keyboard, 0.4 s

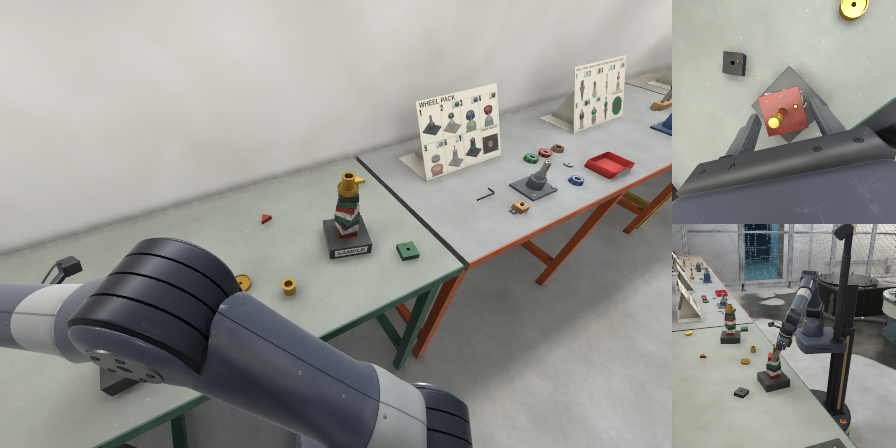R -457 543 268, -1 93 38, 100 -1 5, 72. Base. Camera 705, 0 70 71, 100 0 0

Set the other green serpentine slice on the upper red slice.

> d18 r40 s21 z3
